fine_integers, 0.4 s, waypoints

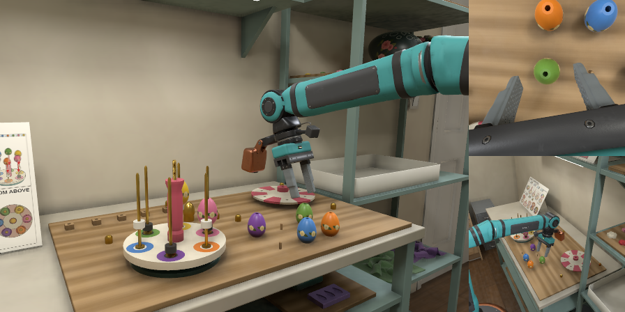R 523 228 100, -29 -19 -94, -57 82 1, 64. Base. Camera -261 583 318, 96 -22 -16, -22 -98 1
52281,22850,9959,8317,-26741,1397,6449,0,0,0

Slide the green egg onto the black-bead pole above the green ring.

52414,22467,9553,8570,-26669,1528,6449,1,1,-1
